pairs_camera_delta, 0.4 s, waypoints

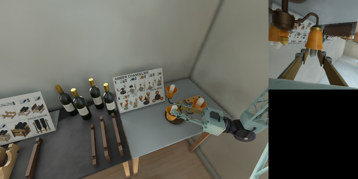R 258 122 681, -92 -28 28, -40 63 -67, 43. Base. Camera 780, 0 -72 -69

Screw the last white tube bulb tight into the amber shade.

position x=-1 y=-6 z=-3 rotation rx=-7.5 ry=+9.5 rz=-20.0 | base forward=+0 left=+0 turn_left=+0.0
